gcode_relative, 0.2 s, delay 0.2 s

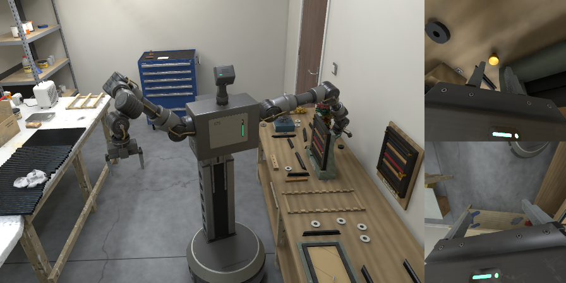R 378 -537 1279, 0 0 -100, 0 100 0, 110. L -24 796 851, -20 -12 -97, 44 -90 2, 43. Base. Camera 1517 -535 2001, -83 26 -49, 33 94 -5

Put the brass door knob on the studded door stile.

T2 G91 G1 X-1.1 Y0.5 Z-0.8 A-0.3 B0.5 C-0.2 S42.8
